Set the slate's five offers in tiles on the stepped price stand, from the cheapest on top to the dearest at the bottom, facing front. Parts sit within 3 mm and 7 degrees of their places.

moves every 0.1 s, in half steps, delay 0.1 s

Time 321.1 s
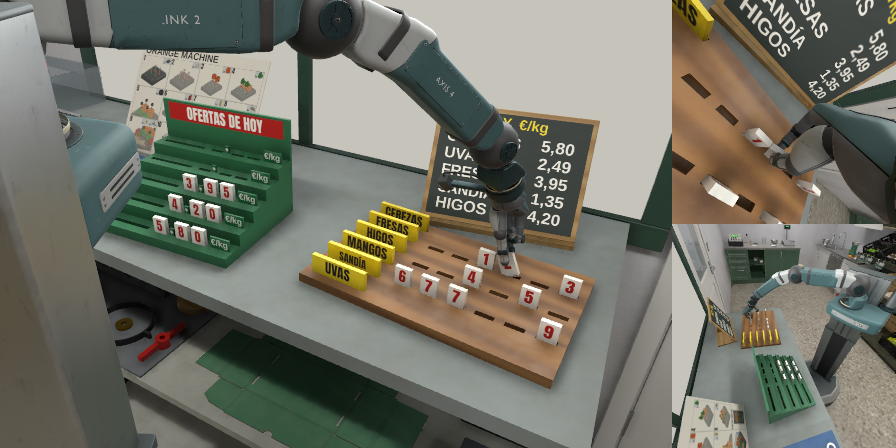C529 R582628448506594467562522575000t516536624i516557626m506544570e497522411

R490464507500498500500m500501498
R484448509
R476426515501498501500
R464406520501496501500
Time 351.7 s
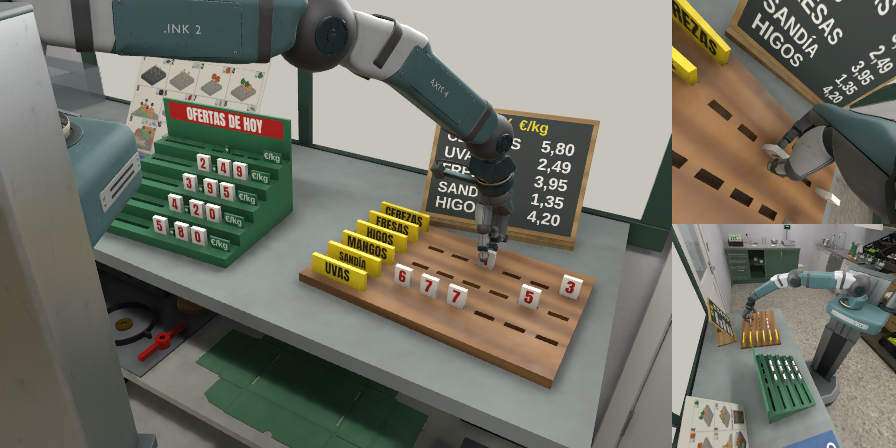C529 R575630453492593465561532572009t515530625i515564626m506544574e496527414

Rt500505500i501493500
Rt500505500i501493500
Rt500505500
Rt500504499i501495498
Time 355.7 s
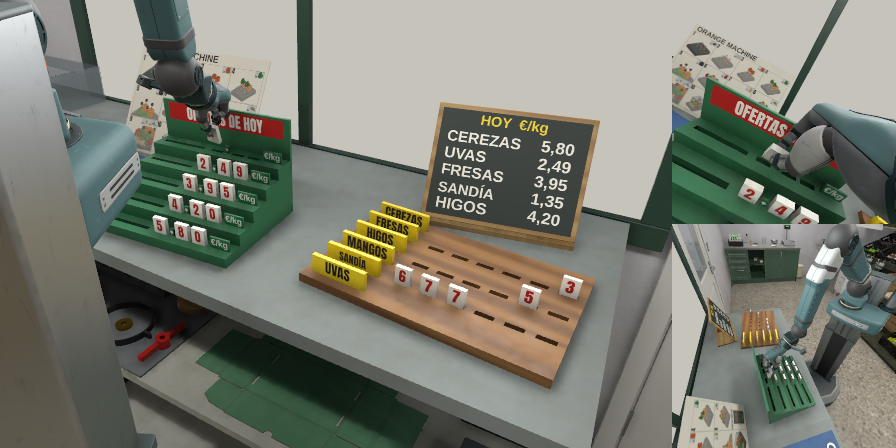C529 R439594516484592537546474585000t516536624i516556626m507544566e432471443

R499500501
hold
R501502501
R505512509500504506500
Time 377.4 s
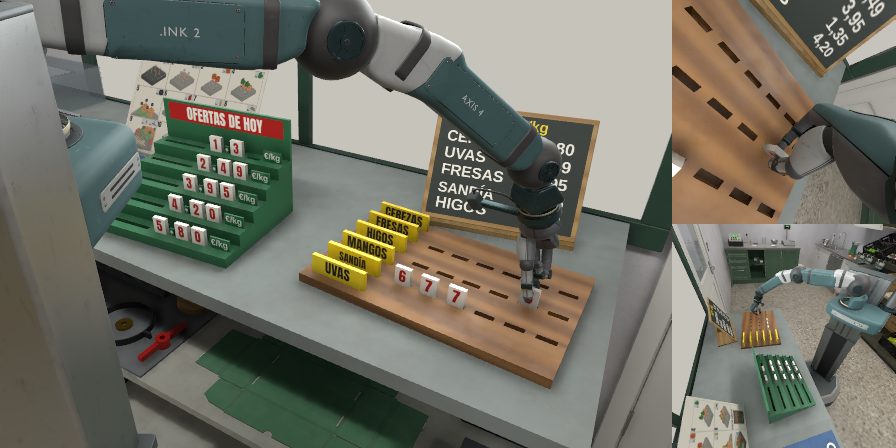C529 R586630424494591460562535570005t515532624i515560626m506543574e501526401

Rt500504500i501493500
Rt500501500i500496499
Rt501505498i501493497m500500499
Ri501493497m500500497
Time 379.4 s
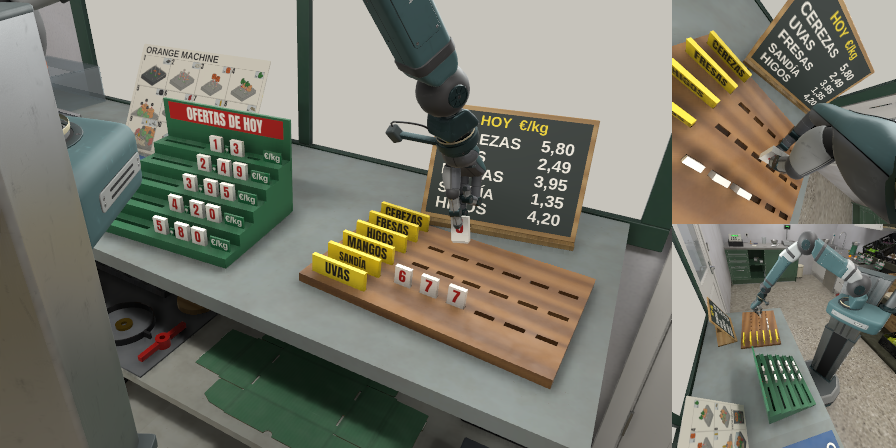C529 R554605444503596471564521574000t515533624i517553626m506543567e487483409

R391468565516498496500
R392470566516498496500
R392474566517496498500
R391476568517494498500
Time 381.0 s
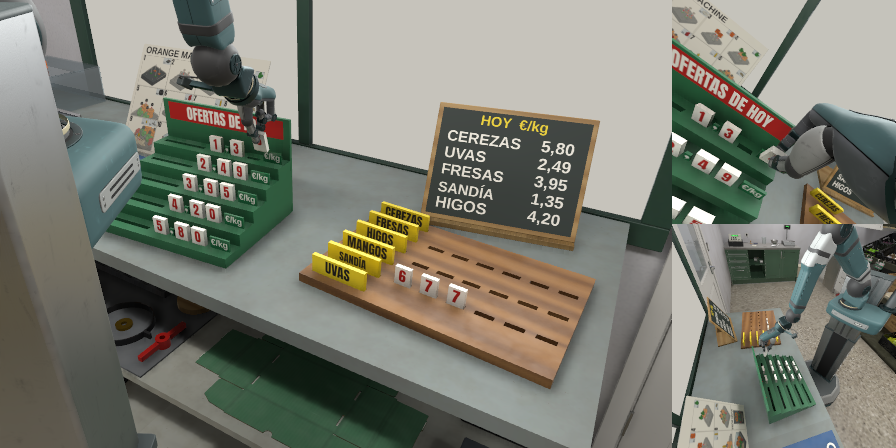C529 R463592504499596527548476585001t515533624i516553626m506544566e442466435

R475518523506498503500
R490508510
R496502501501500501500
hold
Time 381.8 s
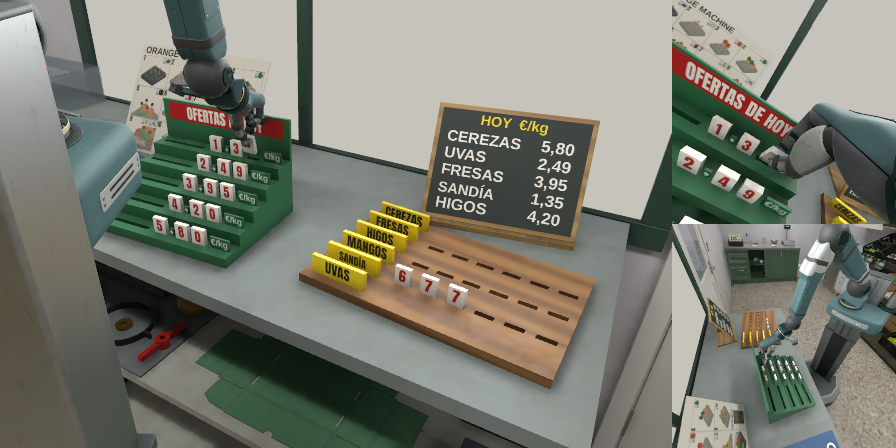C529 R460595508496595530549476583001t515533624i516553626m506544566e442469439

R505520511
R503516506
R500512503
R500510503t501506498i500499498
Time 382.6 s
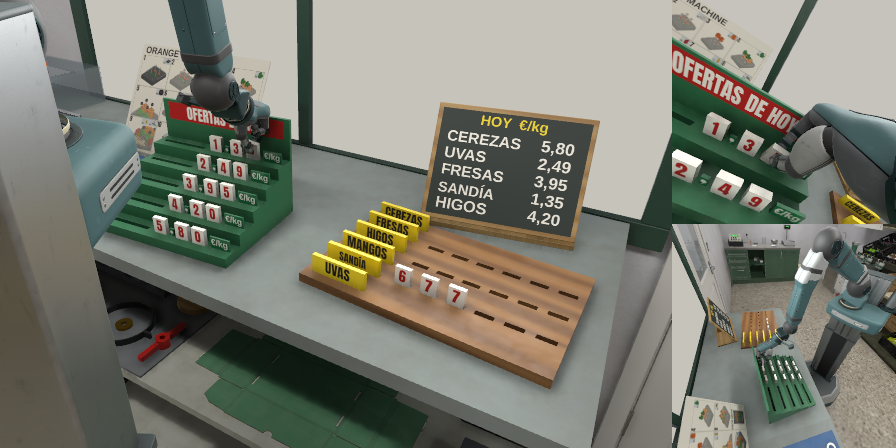C529 R461601511495594535552473581000t516535623i516556625m506544566e443475443

R500508506523496487500t501503500i501495499
R498508504520496489500
R498506504516498491500
R500506503510498493500
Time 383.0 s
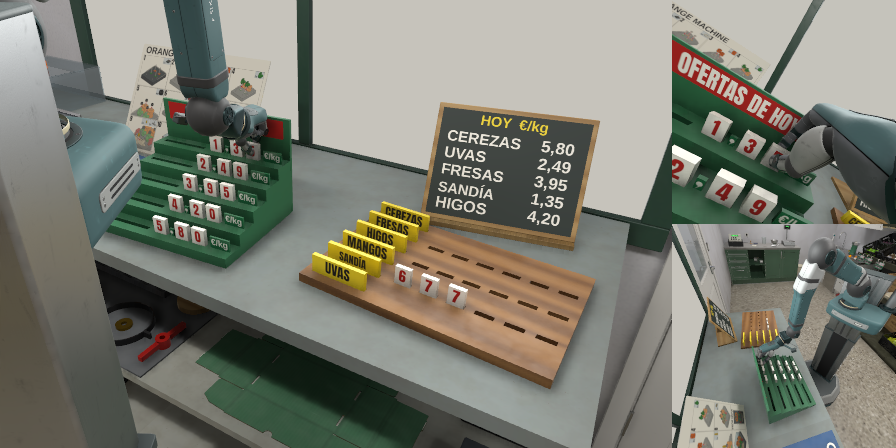C529 R461602512502587548547457577001t516534624i516556626m506544566e444482447

hold
R501502504
hold
hold
R501502501t500502499i500498499
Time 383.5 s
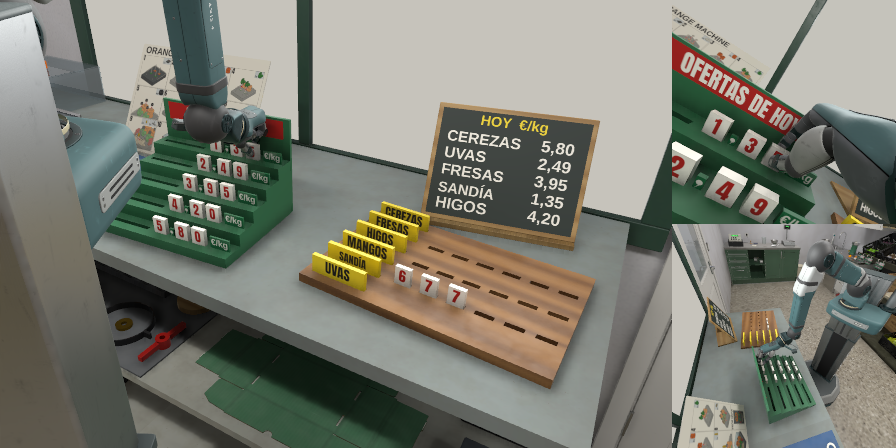C529 R461602513503586551546453576001t516534624i516556626m506544566e444485448

R500502500t500499500i500501500
R500502500t500497500i500502500
Rt500495500i500504500
R499490499t500493500i499508499m500500502
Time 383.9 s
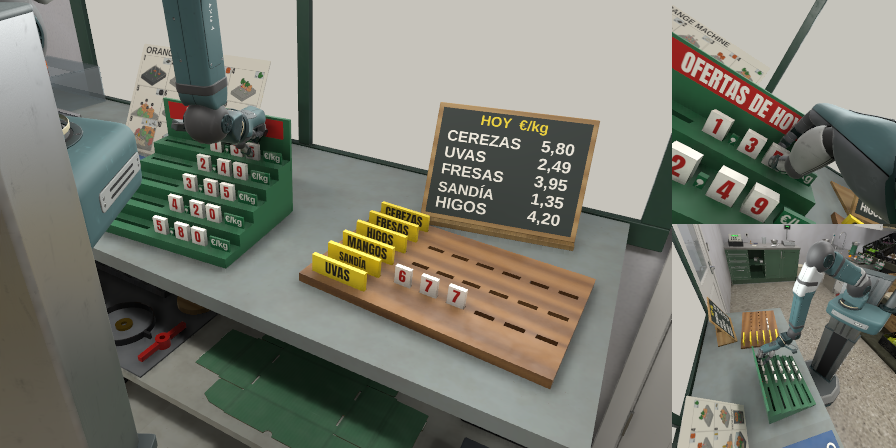C529 R461603512503586551546453576003t516533624i516557626m506544566e444485448

R499472499t500498500i499505500
R499450496i499504500m500500502
R502430493m500500502
R507408493500502500500m500500502
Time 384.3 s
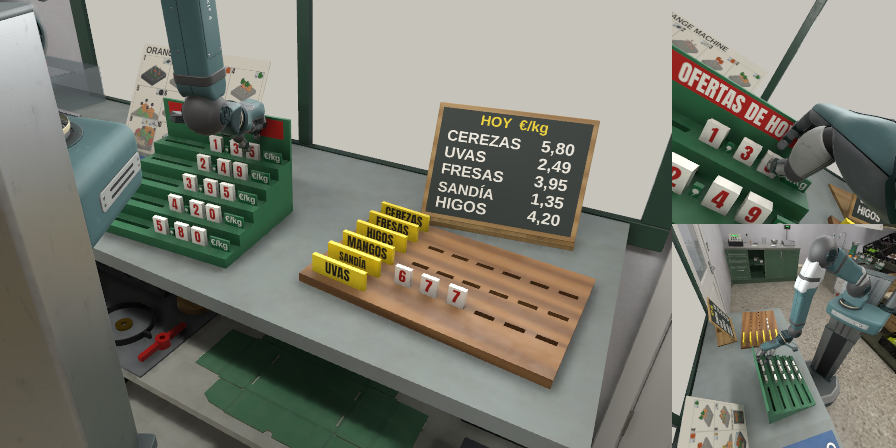C529 R461597512503586551545453576011t516528624i515563626m507544568e444479445

R516390491500504500500t499501500m500500502
R529384487500506500500m500500502
R543384484500510500500m500500502
R560394482500512500500m500500502
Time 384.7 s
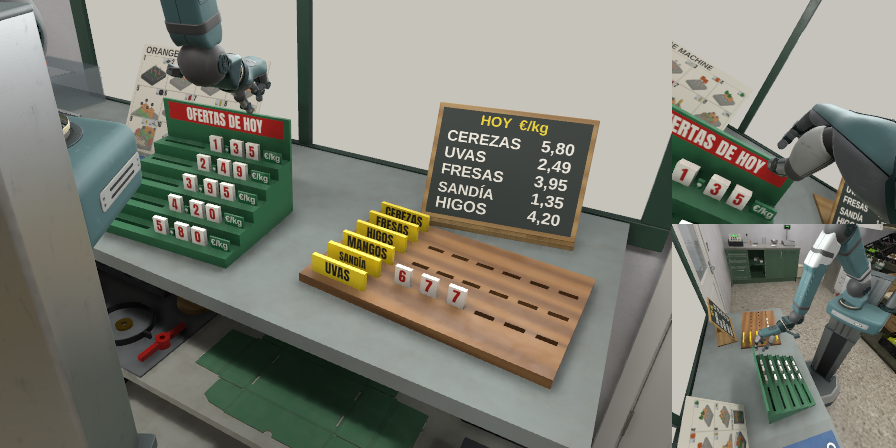C529 R464574510505586551548453574010t515530624i515564626m507544570e440461431

R578406478497516500500m500500502
R594422477490516498500m500500502
R608440478482516498500
R617466478475516499500m500500502
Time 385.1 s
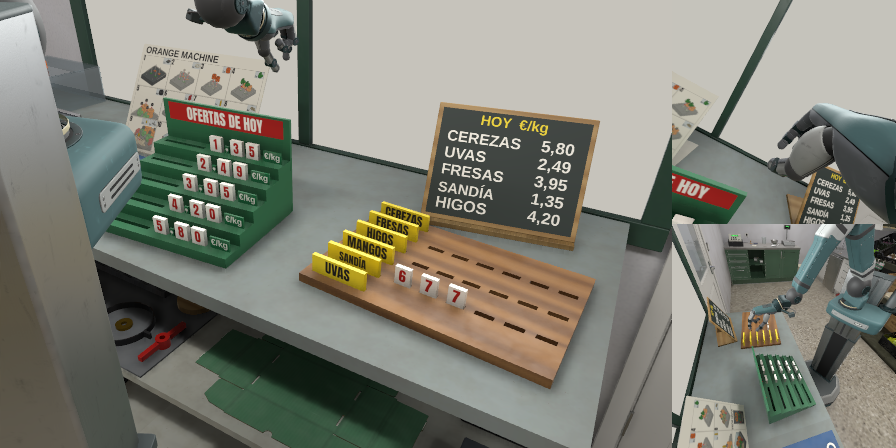C529 R480554505510587548555455570009t515530624i515564626m507544573e439449414

R622490478469512499500
R624516479466510502500
R621540479463506505500
R612560482464502506500
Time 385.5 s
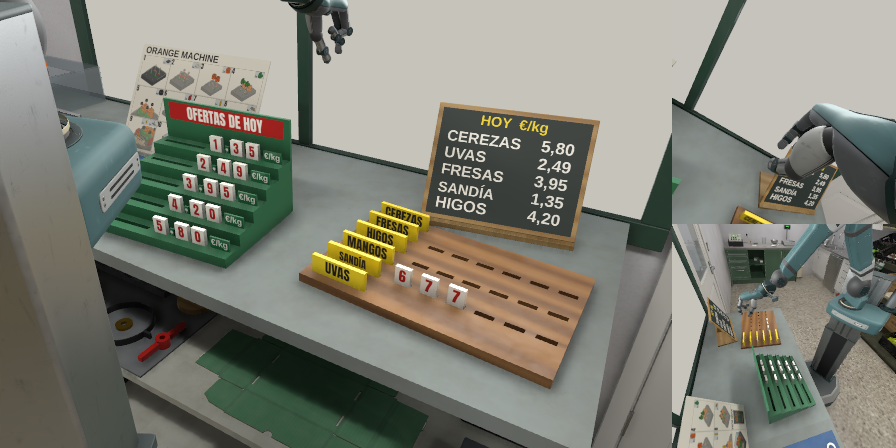C529 R505551500513595527562471573009t515530624i515564626m507544574e445449411

R602578483466500508500
R590592484470498509500
R578602487474498508500
R564610489479496506500
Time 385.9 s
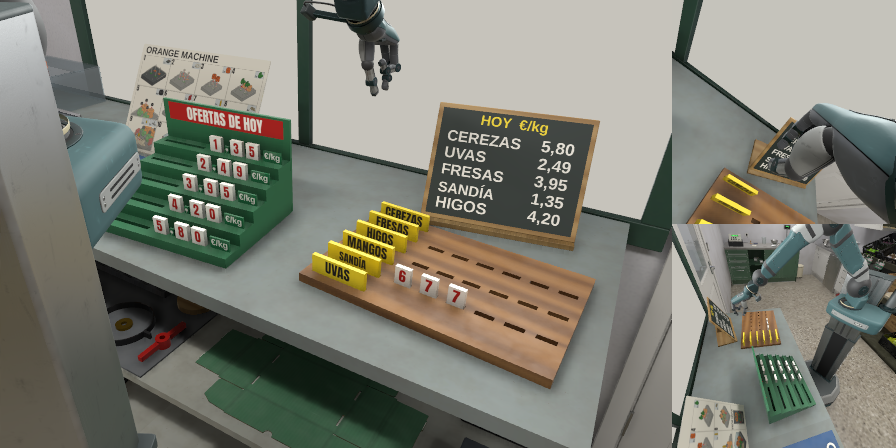C529 R527567496507600501564495577009t515530624i515564626m507544574e460462420

R553616492483496505500
R540620493487498504500
R530622494491498503500
R521618496494498503500
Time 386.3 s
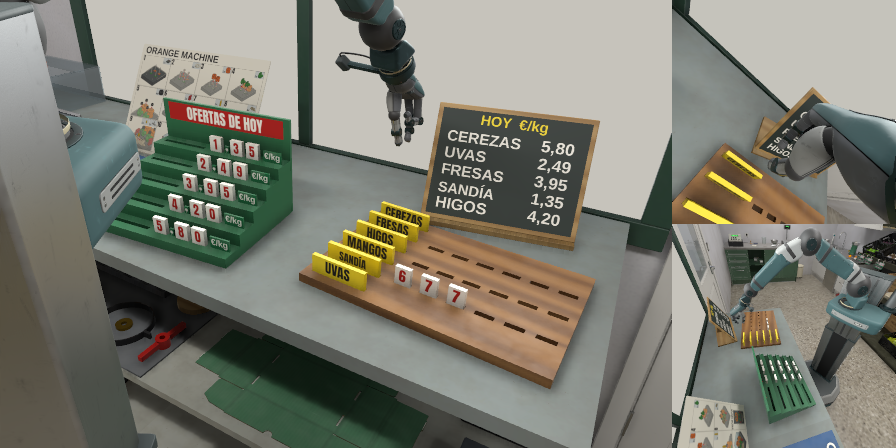C529 R538592494502599487561509578009t515530624i515564626m507544574e473481428

R513612499496498501500
R507592499
R501568499
R500538500
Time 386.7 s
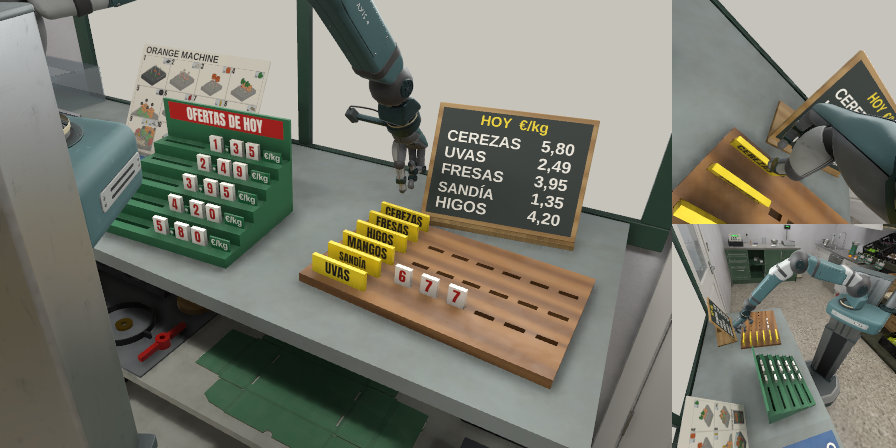C529 R542616493500599483560513579009t515530624i515564626m507544574e480500432

R500514500
R500502500500500500500
hold
R500500500
R499510499
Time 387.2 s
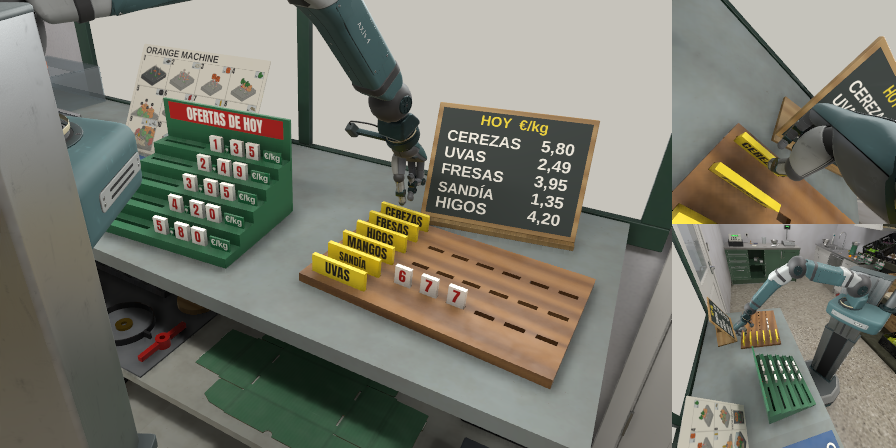C529 R542621493500599484560513579009t515530624i515564626m507544574e480504433

R499524499
R499532499
R500532500
R500526500
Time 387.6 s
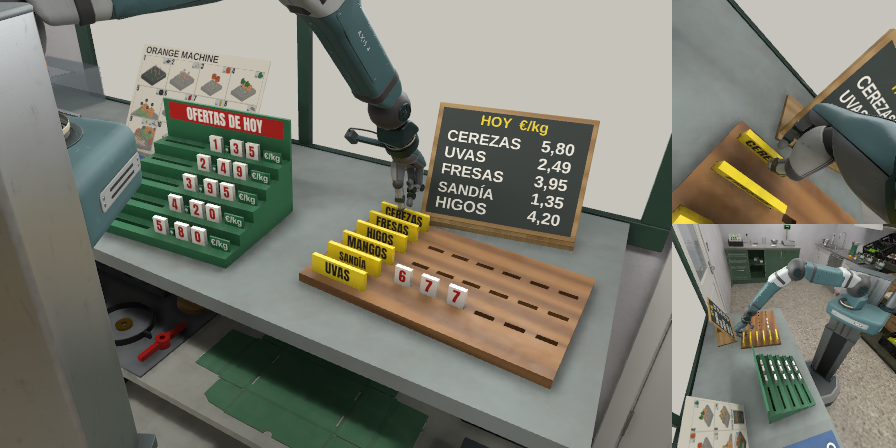C529 R542626493500599483560513579009t515530624i515564626m507544574e481509433

R500518500t500501500i500498500
R500508500t500505500i500494500
hold
Rt500505500i501494500
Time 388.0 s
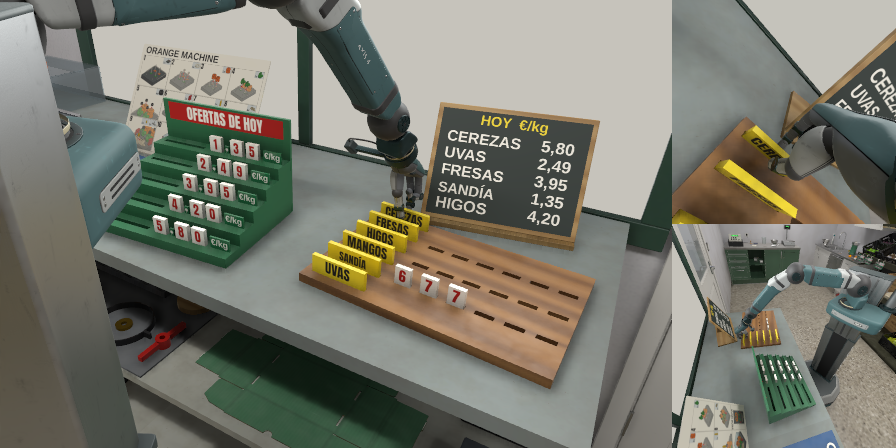C529 R542629493500599484560513579007t515531624i515562626m507544574e481511434

Rt500504500i501494500
Rt500504500i501494500
Rt500501499i500497499
R499502499t501505498i501494497m500500497
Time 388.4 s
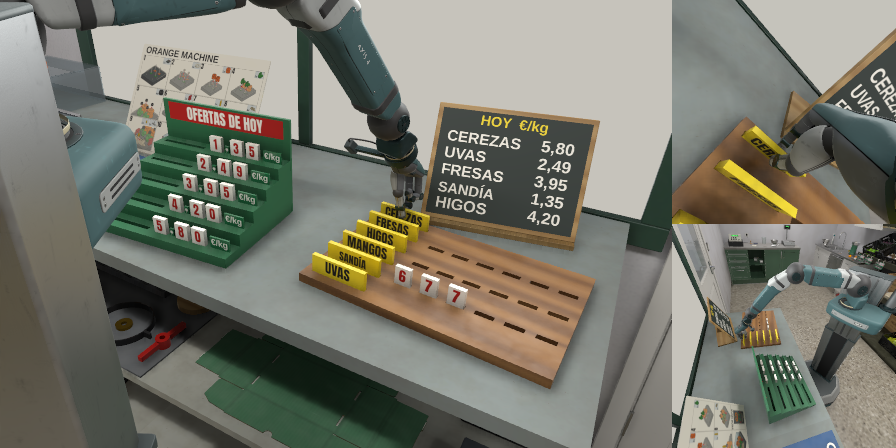C529 R542629493501599484560513579000t515535625i516557626m507544574e481511434

hold
R496494501t501508498i501494498m500500497
R491484505500498500500m500500497
R487480510t500507499m500500497
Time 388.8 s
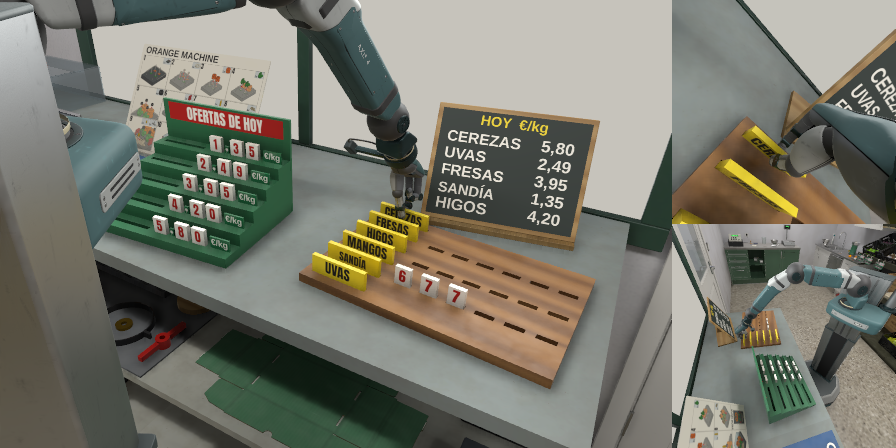C529 R541629493500599484560513579000t515535624i516556625m507544572e481511434

R486482511500498500500t500505499i501493498m500500497
R486486508500498500500
R487488510500498500500m500500497
R488486508500498500500
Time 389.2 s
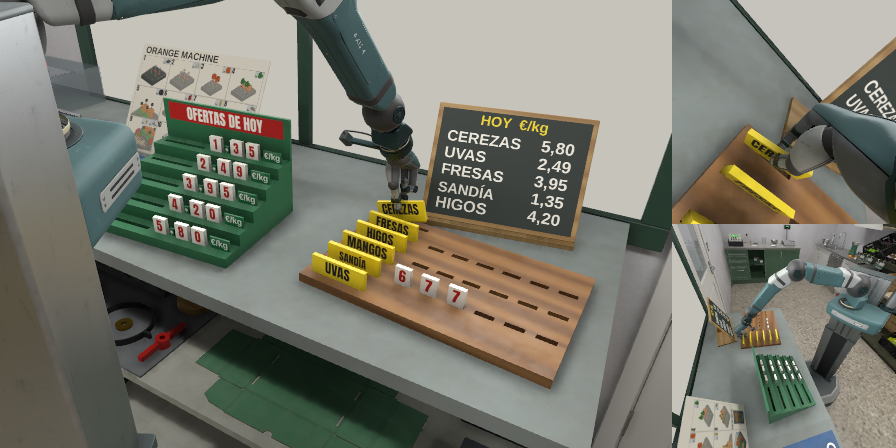C529 R539625494501599484559512580000t515536624i516556626m507544568e480507434

R491484505
R493478504499498501500
R491470505
R480454508501498501500
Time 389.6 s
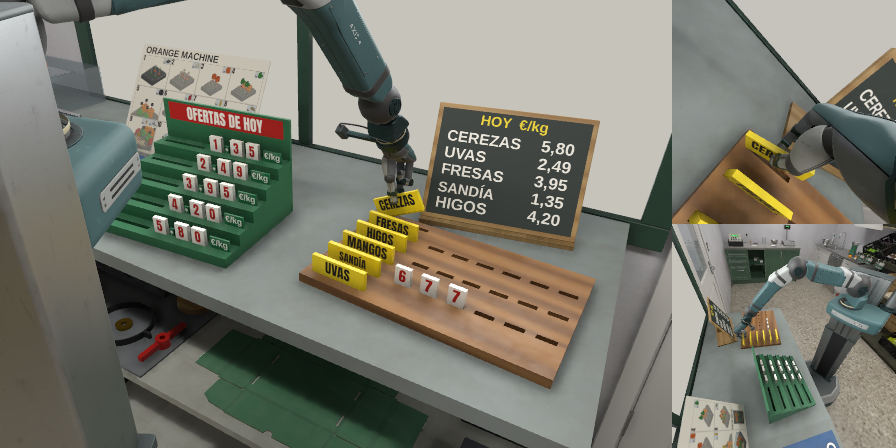C529 R537622496501599484558513581000t515536625i516556626m507544566e478504435

R463436507
R440426507504500502500
R418426503506500503500
R402432496507502504500
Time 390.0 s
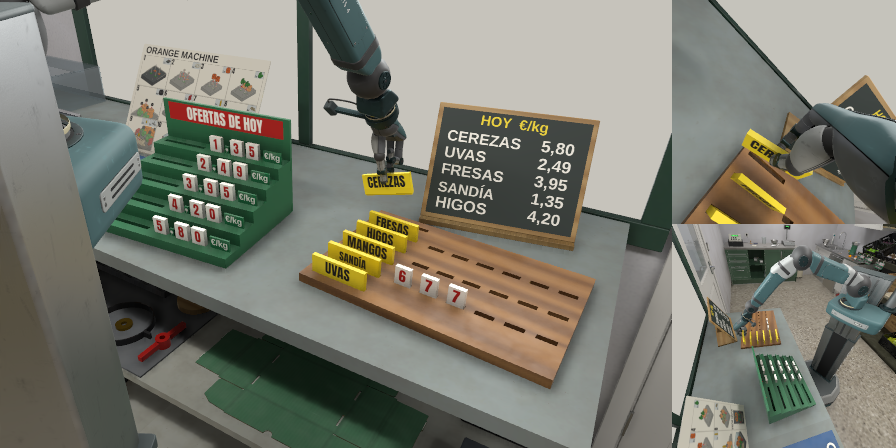C529 R529609497500599486557512581000t515536625i516556626m507544566e473491434

R391442493508502506500
R386452493511502506500
R383462490510502507500
R380470487511502509500
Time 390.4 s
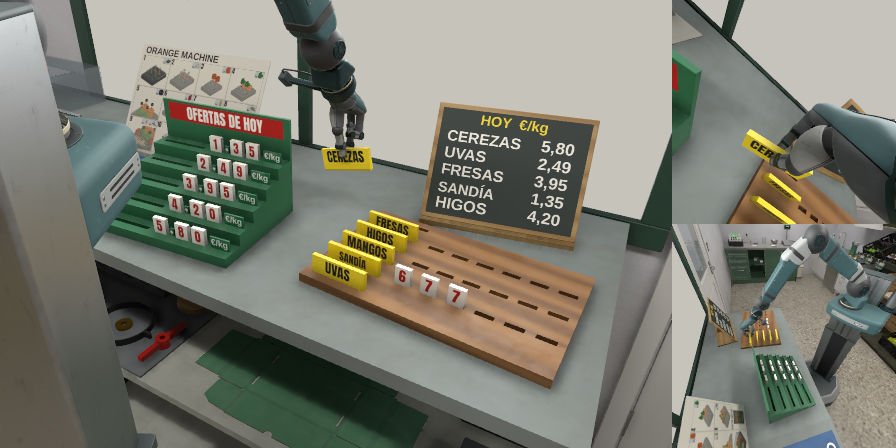C529 R507596496497600493558507581000t515536625i516556626m507544566e461473431

R379474488511502509500
R377480487510500510500
R376486485510500510500
R376492485511498512500
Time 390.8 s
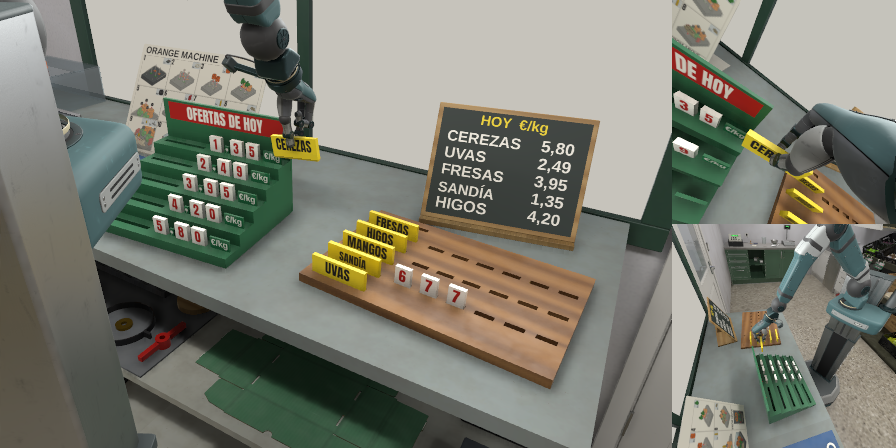C529 R481591494492600501558504581000t515536625i516556626m507544566e449462428

R374496487510498513500
R374502487510496513500
R376506485510494513500
R376512485510492513500
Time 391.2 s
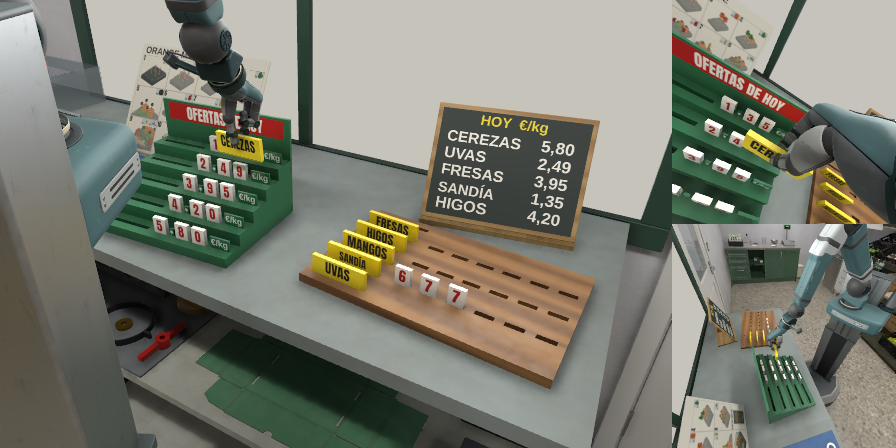C529 R454590490483598509556502583000t515536625i516556626m507544566e438457427

R376518485508492514500
R376526485508492517500
R377532487507490516500
R381544488507490516500t501506498
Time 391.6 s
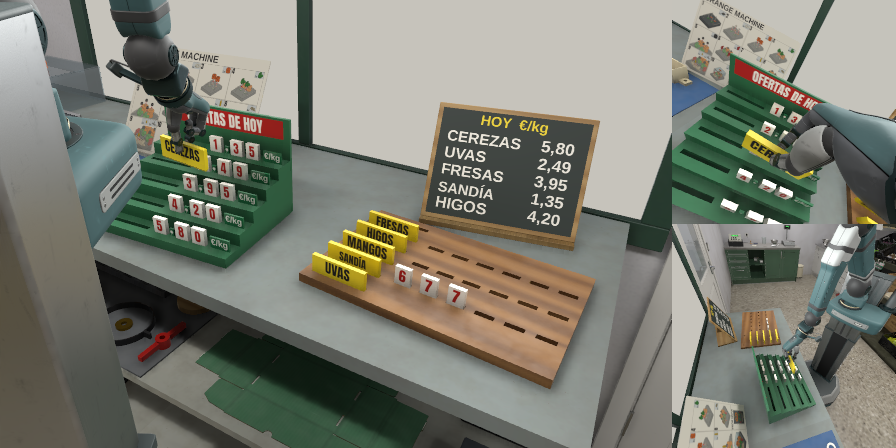C529 R428593487473595514552502586000t515536625i516556626m507544566e428458431

R387556491507490516500
R404568494505490514500
R426578498503494511500
R452576501503496509500
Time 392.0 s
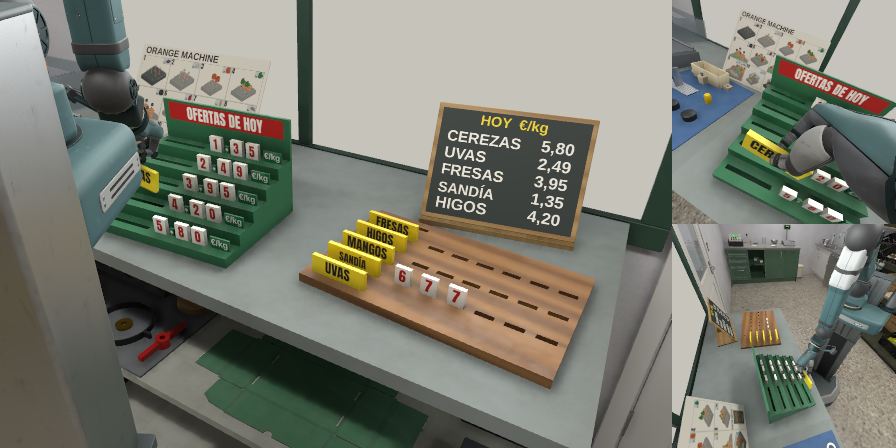C529 R403606485461591516544503590000t515536624i516556626m507544566e414474446

R476562504501498504500
R491538503
hold
hold
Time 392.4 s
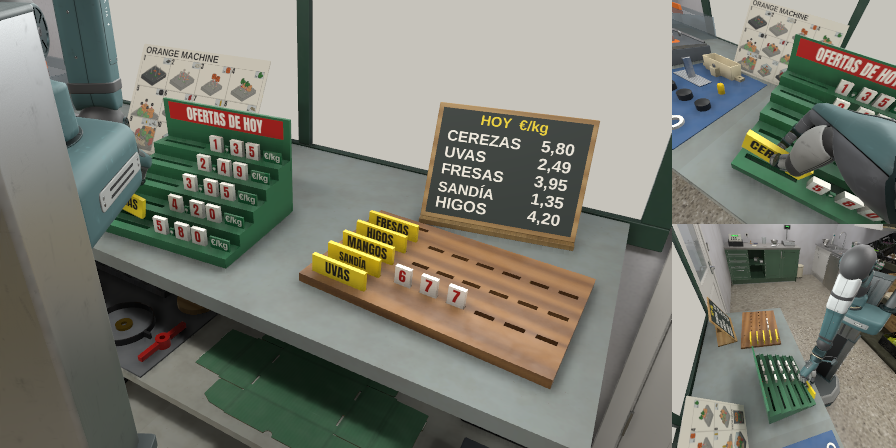C529 R399618486458589516543504590000t515536624i516556626m507544566e411483451

R500500500
R506508503501502501500
R510514505504504502500
R507516502
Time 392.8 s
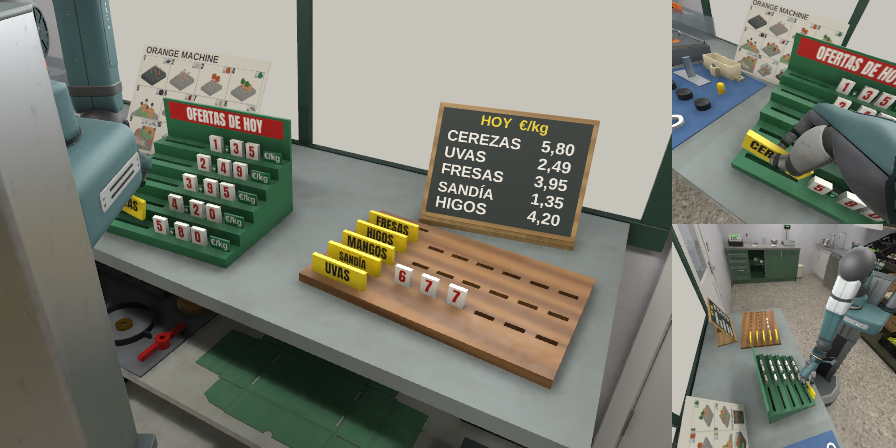C529 R399618486458589517544504590000t515536624i516556626m507544566e411484451

R503514500
R503510500
R501508501
R500508500
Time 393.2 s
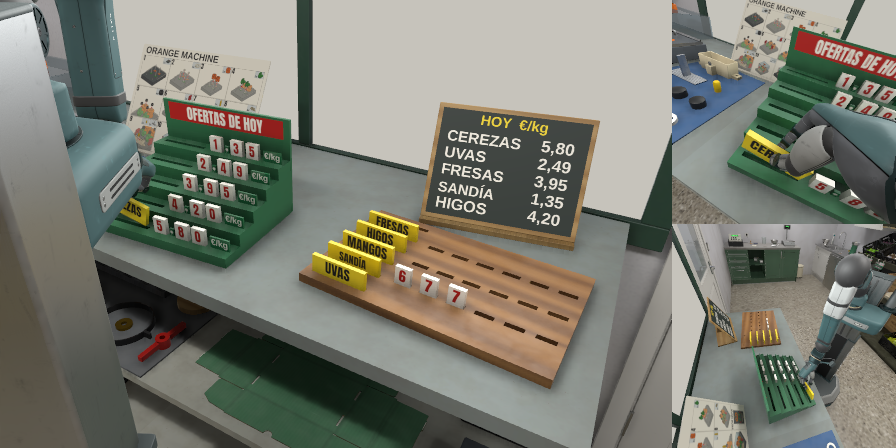C529 R400621486458589518545503589000t515536624i516556626m507544566e412487453

R500508500
R499510501
R499512501
R499512501
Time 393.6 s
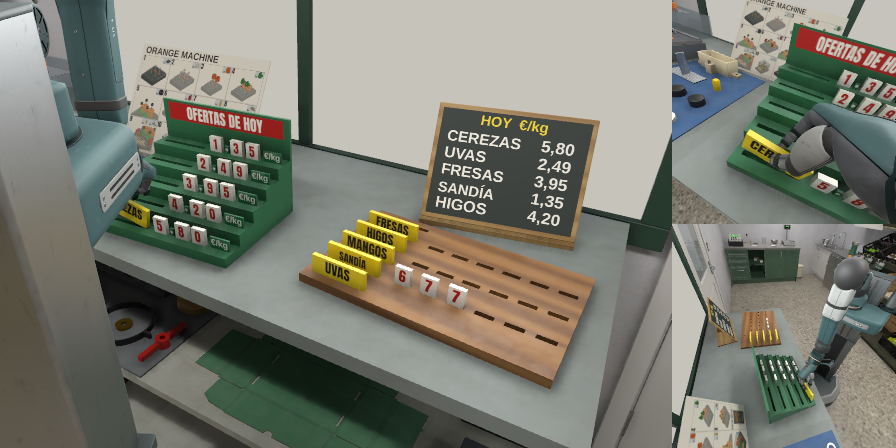C529 R400623487458589518545503589000t515536624i516556626m507544566e411489454

R500512500
R500512500501502501500
R496510501
R496508501507500502500
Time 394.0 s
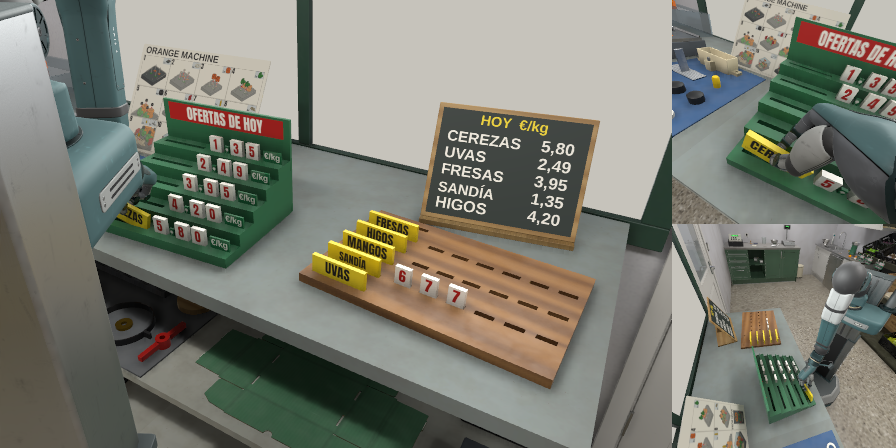C529 R399626487457588519545503589000t515536624i516556626m507544566e411493455

R497506500513500502500
R499506499513500502500
R499506501511500500500
R499506501510500502500
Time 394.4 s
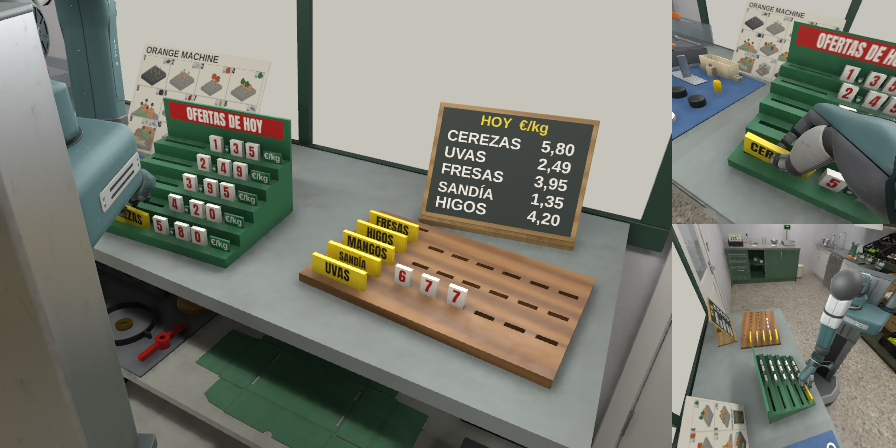C529 R399627487456586525545497589000t515536624i516556626m507544566e411497457

R497506500508500500500
hold
hold
R500500500500500500500
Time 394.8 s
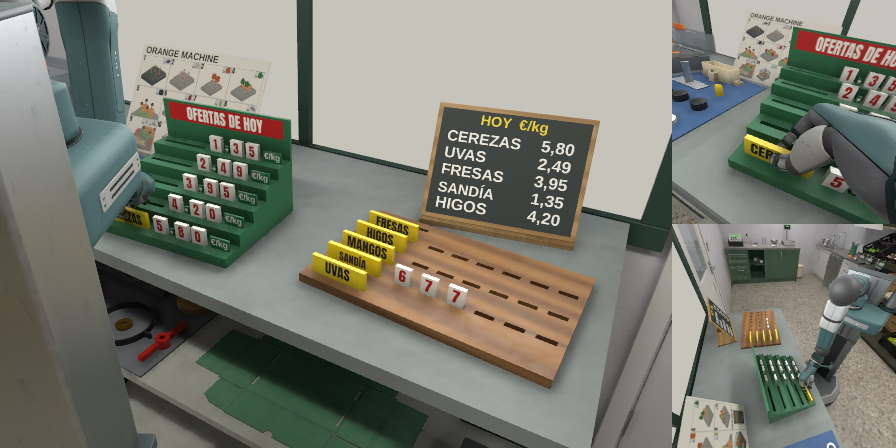C529 R398628487456585529544492589000t516536624i516556626m507544566e410501458

hold
Rt501504499i501495499
Rt500501500i500498500
Rt500499500i500501500
Rt500497500i500503500
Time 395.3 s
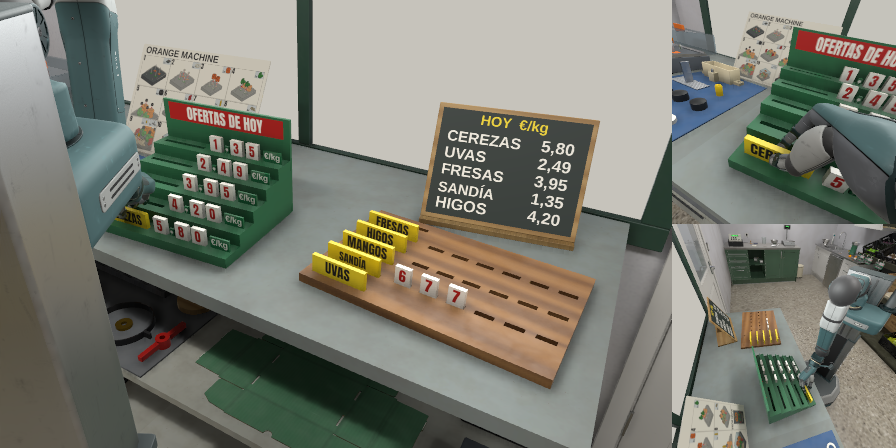C529 R398628487456585529544492589000t516535624i516557626m507544566e410501458

Rt500495499i500505499
Rt500495500i499506499m500499503
Rt500498500m500499505
Rm500500505
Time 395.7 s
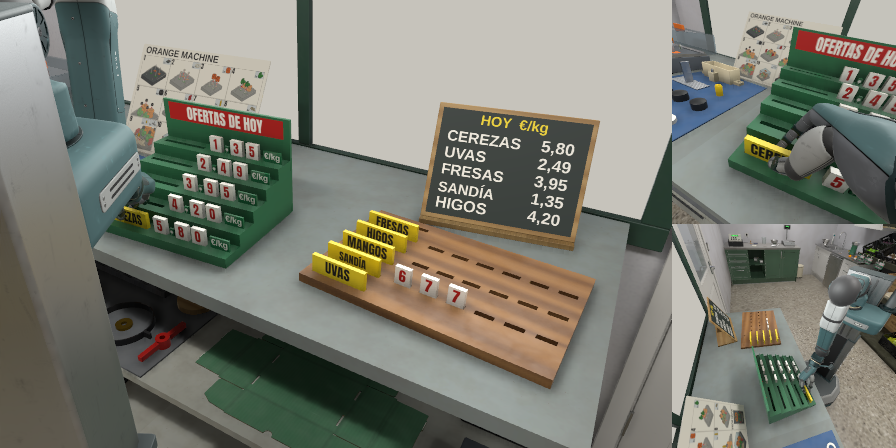C529 R398628487456585529544492589007t515531624i516561625m507544568e410501458

R500498500i500501500m499500505
R499484499m499500502
R501466499t500499500i500501500m500500502
R513452496500502497500m500500502
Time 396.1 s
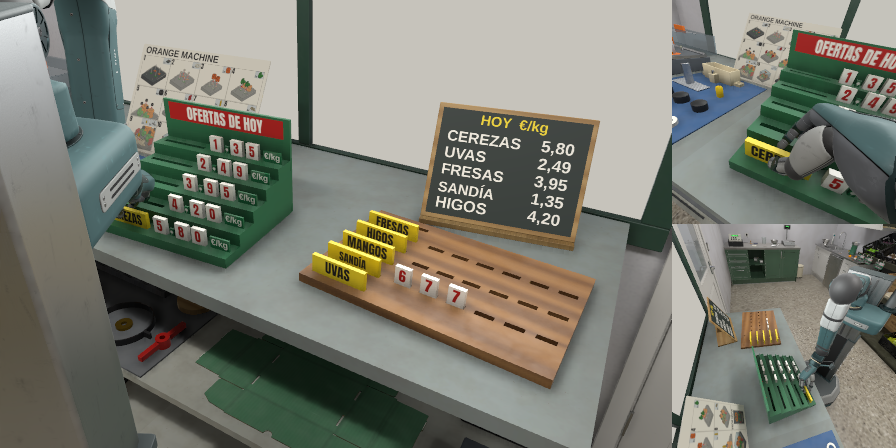C529 R398626487456585529544492589007t516531624i515563625m506543573e410499457

R531448492497504494500
R560450490495506489500
R587454490493510484500
R604460487489512483500
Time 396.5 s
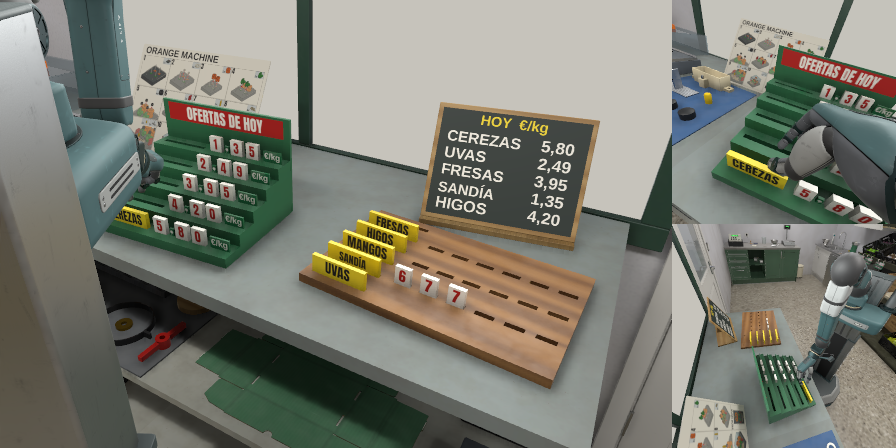C529 R408615486462588529547492588008t515530624i515564625m506543574e415487453

R612468488488512481500
R616476489486512483500
R619482489486512483500
R621486488485512484500
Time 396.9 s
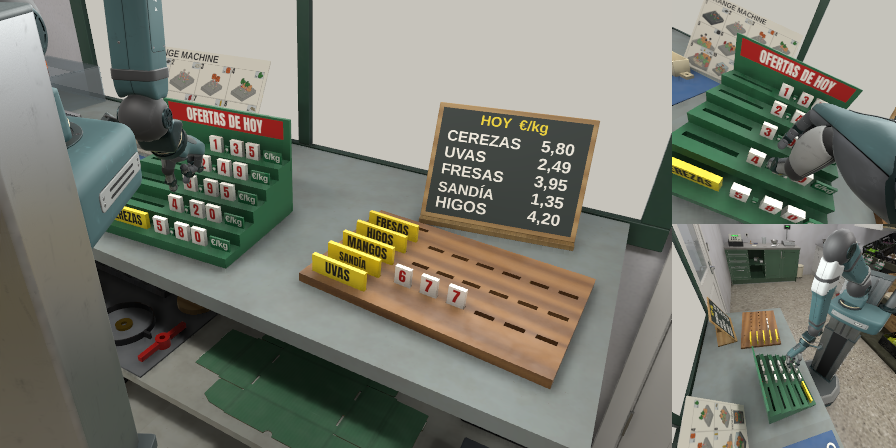C529 R432609483476594523554493584008t515530624i515564625m506543574e431476446

R622488489486512485500
R622490489485510487500
R623494488482508487500
R623496488482508490500
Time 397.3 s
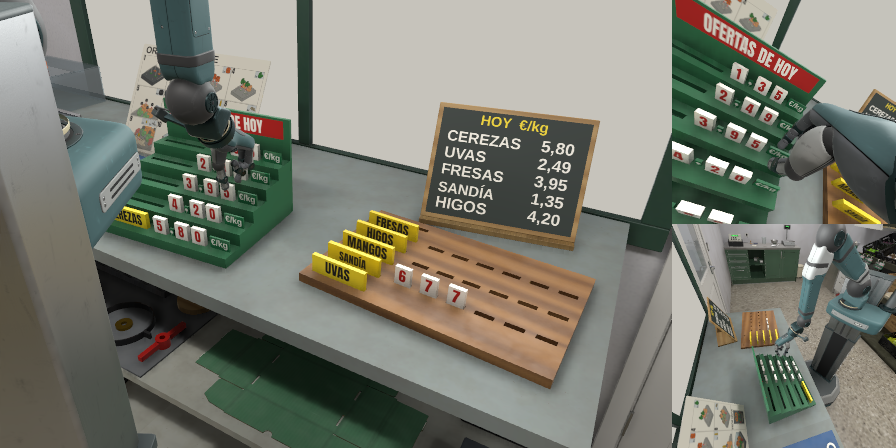C529 R458607480487598514560497580008t515530624i515564625m506543574e444470438

R623498488483506491500
R625502489483504491500
R623506488483502491500
R625510487482500492500
